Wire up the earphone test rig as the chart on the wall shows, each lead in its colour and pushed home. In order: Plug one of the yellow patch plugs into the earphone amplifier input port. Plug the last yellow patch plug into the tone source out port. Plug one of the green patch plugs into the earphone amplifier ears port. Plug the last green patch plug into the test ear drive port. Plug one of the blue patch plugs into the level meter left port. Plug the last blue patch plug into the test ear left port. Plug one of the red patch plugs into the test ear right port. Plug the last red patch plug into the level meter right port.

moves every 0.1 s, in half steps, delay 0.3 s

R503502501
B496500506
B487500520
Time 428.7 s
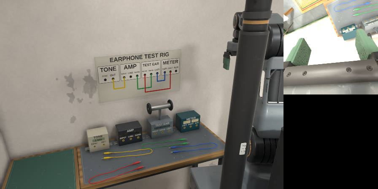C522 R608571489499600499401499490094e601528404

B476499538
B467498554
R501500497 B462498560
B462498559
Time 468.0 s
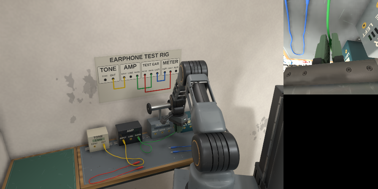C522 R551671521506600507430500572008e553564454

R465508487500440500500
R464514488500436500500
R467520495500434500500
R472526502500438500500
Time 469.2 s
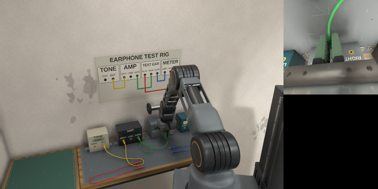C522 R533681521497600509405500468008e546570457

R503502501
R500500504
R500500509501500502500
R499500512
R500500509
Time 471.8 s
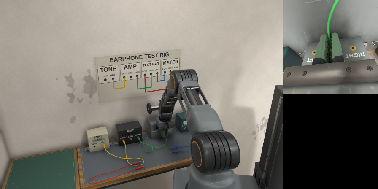C522 R532682526497600509405500469008e545575459

hold
hold
R501498497
R505482491
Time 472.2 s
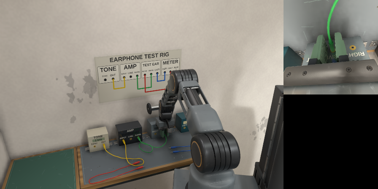C522 R532681526496600509405499469019e545575459

R508464483500498500521
R513454472500486500500
R516450464500472500500
R520458458500454500500
R525468453500438500500
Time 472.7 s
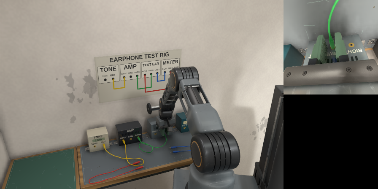C522 R532677525496600509405499468019e546570457

R531480448499432498500
R533488443499430498500
R535500442500434500500
R533508443500434500500
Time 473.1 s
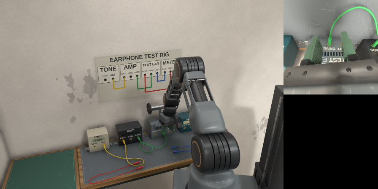C522 R536668516493599508421499439040e549559450

R531520448499432498500
R528530456499430498500
R521536468499436498500
R513540481500446500500
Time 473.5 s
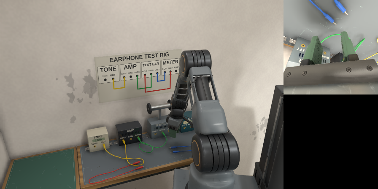C522 R543667503490599504461500408040e553552445

R507544490500464500500
R503542497500482500500
R502526499500494500500
R502510499500498500500
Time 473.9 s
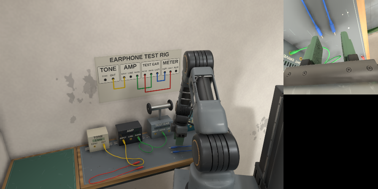C522 R547674496490600499507500400040e555554447

hold
hold
R501512502500500500479
R501522502
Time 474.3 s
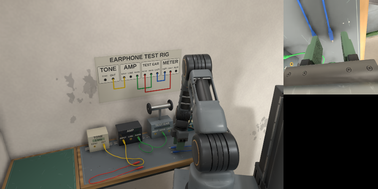C522 R548679496490600498516500401040e555558450

R501534502499502498500
R501538502
R503534501
R503524501
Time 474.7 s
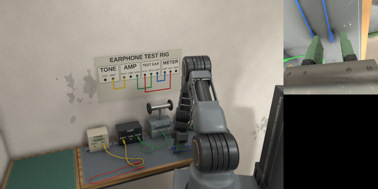C522 R548683496491600498516500401033e555559451

hold
hold
R502502499500500500481
hold
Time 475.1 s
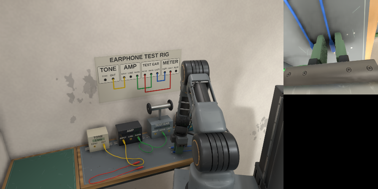C522 R548689496491600498515499401019e555564454

hold
hold
hold
hold
hold
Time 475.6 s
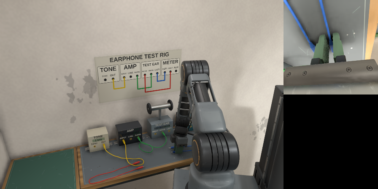C522 R548689496492600498515499401012e555565454

hold
R502484499
R502462499500502500500
R506446504500516500500
R509440509501532502500
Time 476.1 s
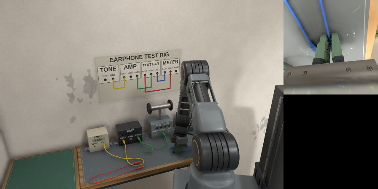C522 R548688496492600498515499401008e555564454

R517444518501550502500
R525452530500562500500
R536464545500566500500
R541476551500566500500
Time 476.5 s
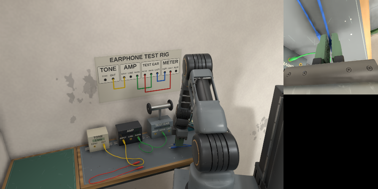C522 R548678497491600500503500400008e555557449

R541490551500558500500
R539500550500548500500
R540504552500546500500
R540508554500548500500
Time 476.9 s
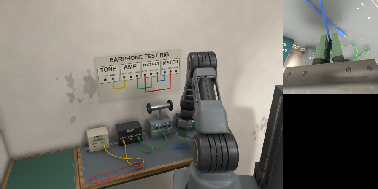C522 R556669508492600504451500413008e559555447

R540518558500554500500
R536528563500560500500
R525536559500554500500
R515542551502542499500
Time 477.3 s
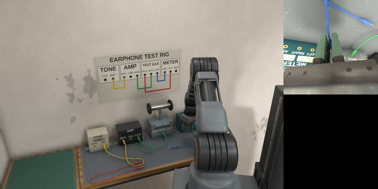C522 R565670519494600506423499436008e563561452

R503542536502524499500
R498536523
R497520512
R499506503
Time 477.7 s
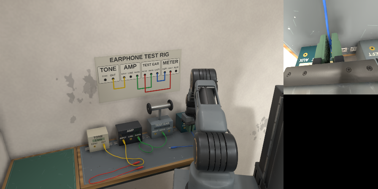C522 R569678531497600507405500467008e565574459

hold
hold
hold
R502502504501500502500
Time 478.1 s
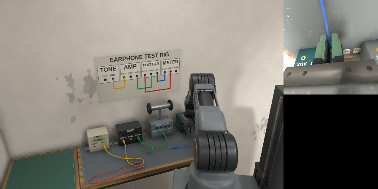C522 R568682533497600507405500469008e564580462

R500504509
R498504510
R496502511
R498500510
R498502510
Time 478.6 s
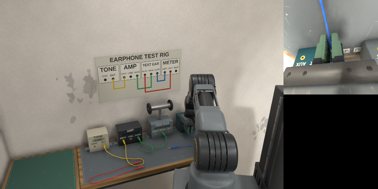C522 R568682534497600508405499469008e564581462

R497500512
R496500515503500501500
R497500517
R496500520505500502500
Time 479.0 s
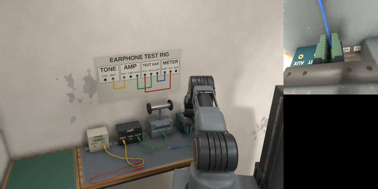C522 R567682536497600507405499469008e564583463

R495500522
R494500520507500501500
R496500520
R501504502500500500500
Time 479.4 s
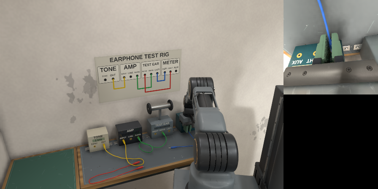C522 R567682538496600508405499469008e564584463

R501502502
hold
R501502502
hold
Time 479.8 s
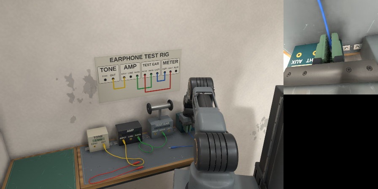C522 R567682538496600508405499469008e564585463

hold
hold
R502502499502500499511
hold
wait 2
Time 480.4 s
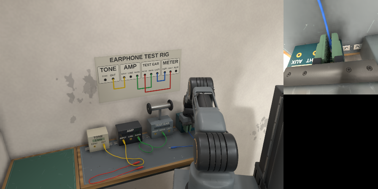C522 R567682538496600508405499469008e564585463

hold
hold
R502498499
R503484492
R504470485499498503521
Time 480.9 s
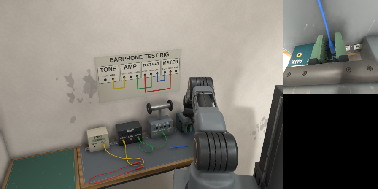C522 R567682538497600508405499469019e564584463

R504456476501490502500
R499452470500480500500
R491456462499464498500
R482466457499448498500
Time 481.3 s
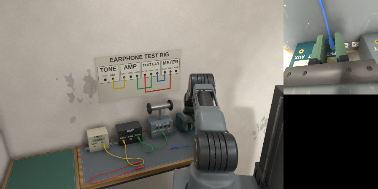C522 R567677536496600508406499467019e564580462

R474476453500438500500
R465484448500436500500
R460492448498442501500
R459498449498448501500
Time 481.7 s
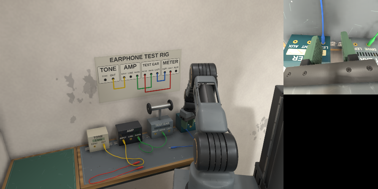C522 R564668527494600507420500440040e563568456

R458506447500446500500
R458514447500440500500
R461524454500438500500
R470530463500438500500
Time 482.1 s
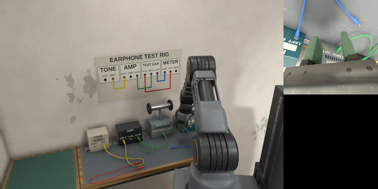C522 R555666516492600504453500412040e559560451

R479536474500446500500
R489540485500456500500
R495540494500472500500
R499536498500488500500
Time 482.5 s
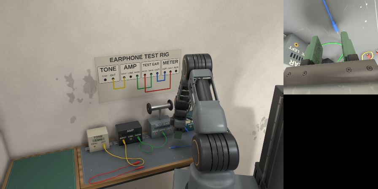C522 R547671507491600500498500400040e555557449

R502522499
hold
R503502501500500500500
hold
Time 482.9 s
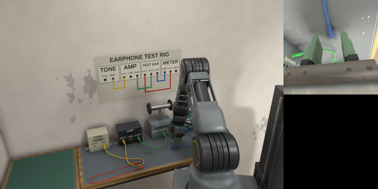C522 R546679505491600499515500401040e554562452

R502504499500500500479
R502512499
R503522501
R503534503498502501500
R503540501
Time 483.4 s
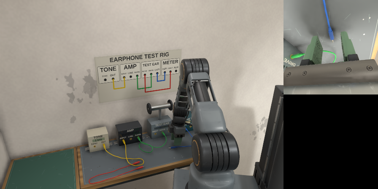C522 R546679506491600499516500401040e554562453

R502534499
R502522499
R502512499
hold
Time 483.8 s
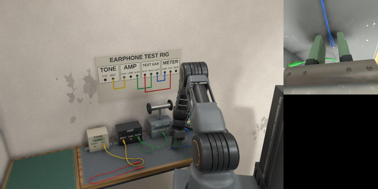C522 R546686506491600498515499401023e554567456

hold
R503502501500500500481
hold
R502502499
hold
